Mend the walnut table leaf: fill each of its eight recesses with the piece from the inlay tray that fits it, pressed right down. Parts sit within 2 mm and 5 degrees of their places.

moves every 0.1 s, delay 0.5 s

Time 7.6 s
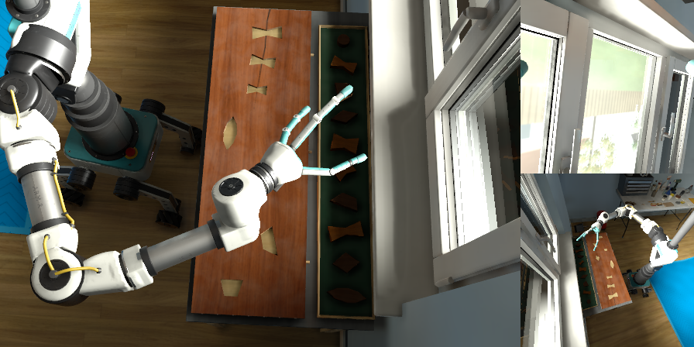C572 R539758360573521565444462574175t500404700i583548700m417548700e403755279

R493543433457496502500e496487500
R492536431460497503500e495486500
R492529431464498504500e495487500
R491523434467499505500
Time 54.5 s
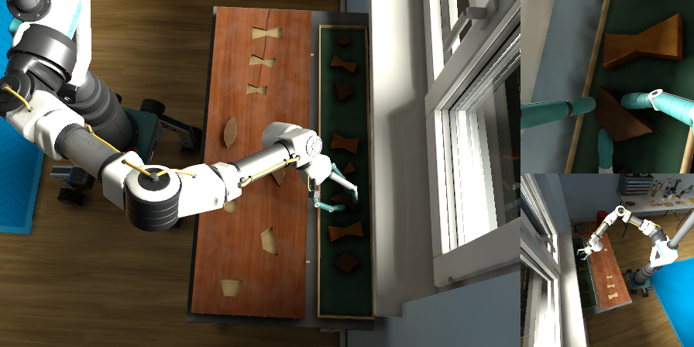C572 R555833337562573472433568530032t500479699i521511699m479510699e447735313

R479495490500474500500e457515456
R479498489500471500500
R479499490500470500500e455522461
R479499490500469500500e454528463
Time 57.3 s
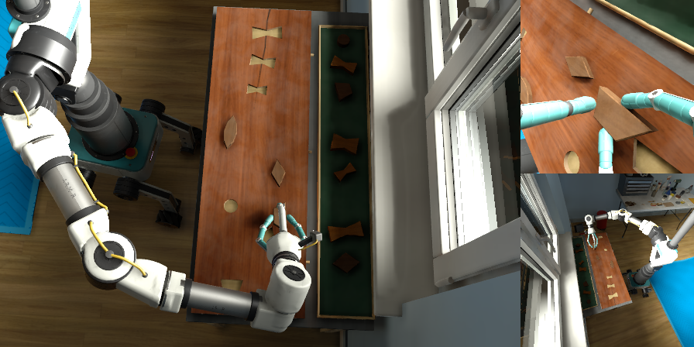C572 R510824324496573569505569428032t500480699i521511699m479510699e422761288

R497500496
R495501488500499500500
R490504477
R487506469
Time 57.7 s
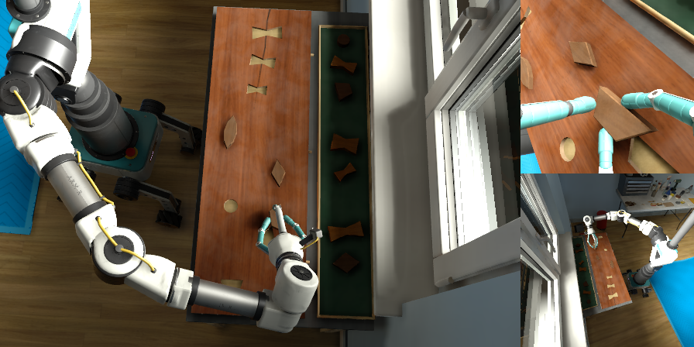C572 R508826324490573567512568428032t500480699i521511699m479510699e426762290

R487508470500499500500
R489509476
R493508487
R496508495
R498506499
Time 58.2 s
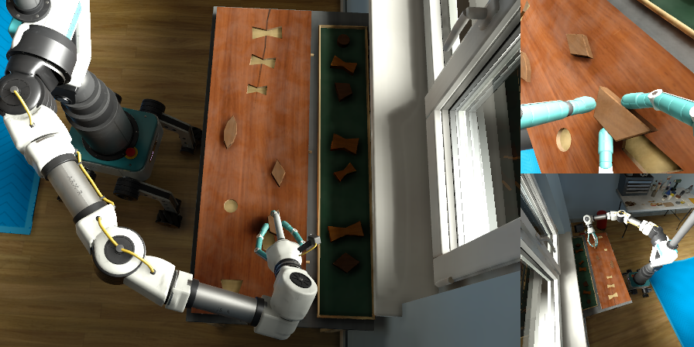C572 R506827319489573568512568428032t500480699i521511699m479510699e426762290

R499505501
R499503502t500498500i497500500m503501500
R498502502t500494500i502502500m498503500
Rt500491501i505504501m495505501
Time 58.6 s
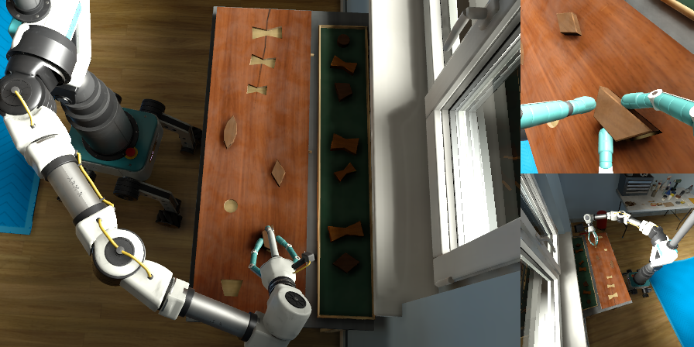C572 R504830311489573568513569428032t500480699i521511699m479510699e426764290

Ri505504501
R499499501m496504500
Ri503503500m496504500
Ri503503500m496504500
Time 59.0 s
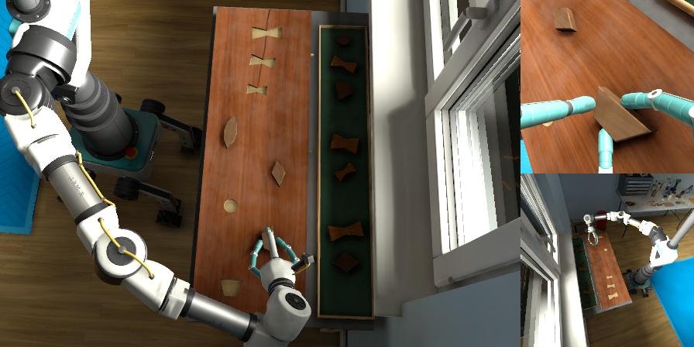C572 R503832311489573568513569428033t500478699i521511699m479511699e426765291

Ri503504501m497504501
R499496502t500498500i505505501m495506501
R499489502m494506501
R500483502t500498500i505505501
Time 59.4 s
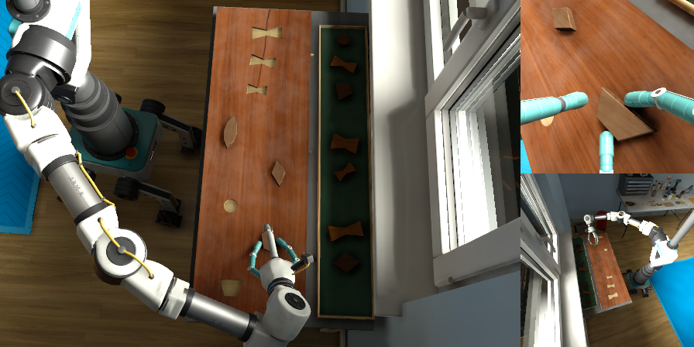C572 R503832311489573568513568428044t500470700i525513699m475513699e426766291

R501480502i501502500
R506483504i499499500m502498500
R513490507i498498500m503497500
R517496508i498498500
R516503508
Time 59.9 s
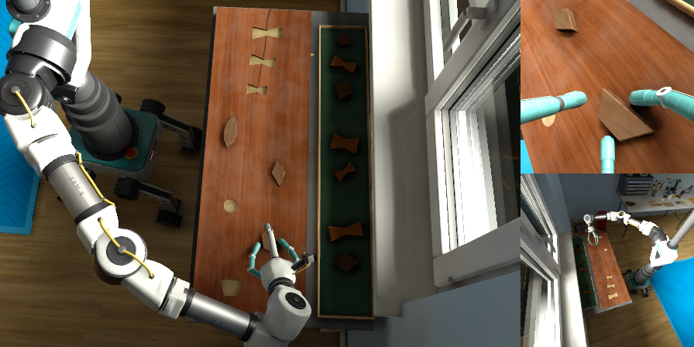C572 R503831311489573567513568428054t500468700i529518700m470518700e426765291

R511509506
R506514504
R501513503
R499508502
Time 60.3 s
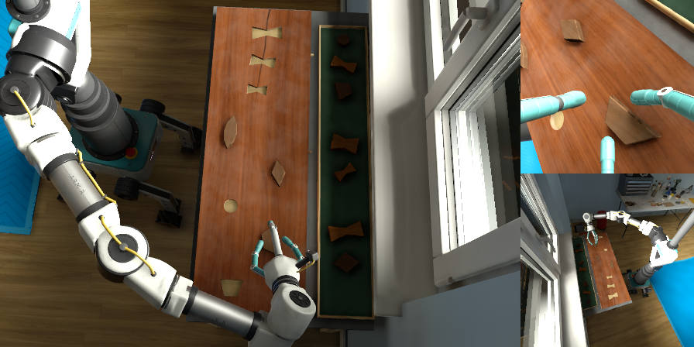C572 R506826312489573568513568428053t500468700i529517700m471517700e428763292

hold
Rm500506502
Rm499508502
Rm499510502
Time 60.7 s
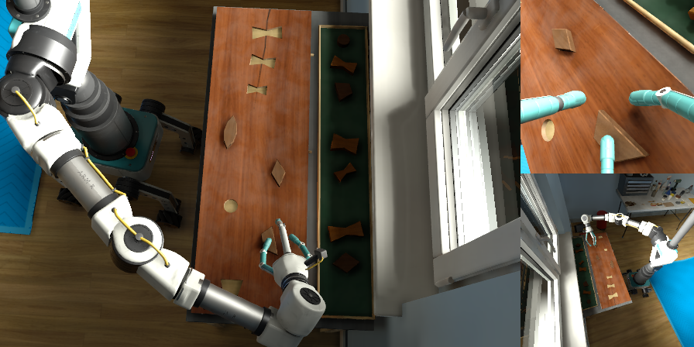C572 R510829313488573568513569428051t500468700i528517700m472514699e434766297

Rt500503500i497498500m503506502
R499498502t500506500i495497500m505503501
R499494502i495497500
R501486503500500496500t500501499i498499499m503504500
R503480502501500491500t500505499i494496498m507499499
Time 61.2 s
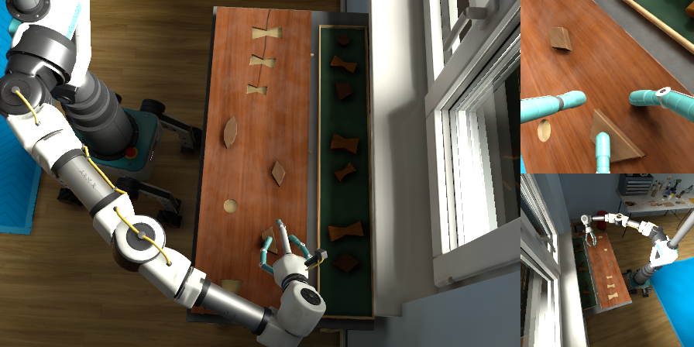C572 R510830313488573568512569428049t500468700i528517700m473510698e435767297

R509479502501500481500t500505499e474488480
R515484503499500471500
R523489505495501462500t500499501i501501501m499501501
R529491506490501457500i503502501m496502501
